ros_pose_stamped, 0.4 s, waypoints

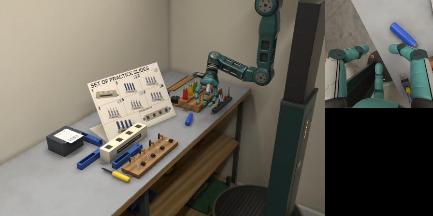R 285 186 119, -4 49 -87, 46 -77 -45, 48, tips 0 -32 152, 28 16 152, -28 16 152. Base. Camera -463 1611 922, 51 -73 -46, -82 -57 -2
pose: {position: {x: 0.2846, y: 0.1859, z: 0.1195}, orientation: {x: -0.939, y: -0.233, z: -0.041, w: 0.249}}
gripper: {position: 0.0481}
thumb: {thumb_x: 0.0000, thumb_y: -0.0322, thumb_z: 0.1521}
index: {index_x: 0.0279, index_y: 0.0161, index_z: 0.1520}
middle: {middle_x: -0.0282, middle_y: 0.0163, middle_z: 0.1520}
base: {forward: 0.0000, left: 0.0000, turn_left: 0.000}

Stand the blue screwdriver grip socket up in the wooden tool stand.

pose: {position: {x: 0.3594, y: 0.1871, z: 0.0791}, orientation: {x: -0.949, y: -0.166, z: 0.044, w: 0.263}}
gripper: {position: 0.0486}
index: {index_x: 0.0286, index_y: 0.0167, index_z: 0.1519}
middle: {middle_x: -0.0284, middle_y: 0.0161, middle_z: 0.1519}
base: {forward: 0.0002, left: 0.0000, turn_left: 0.000}
